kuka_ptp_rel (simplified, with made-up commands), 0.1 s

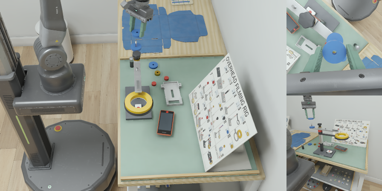R joints -22 17 92 -4 81 -22, 429 64 348, -14 -13 -98, -71 70 1, 47. Torso joints 483. Base. Camera 411 -1125 1285, 2 66 -75, 100 -4 -1

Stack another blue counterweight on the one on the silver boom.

PTP_REL {A1 -0.01, A2 0.10, A3 0.82, A4 -0.01, A5 -0.92, A6 0.08}
GRIP(36.8)
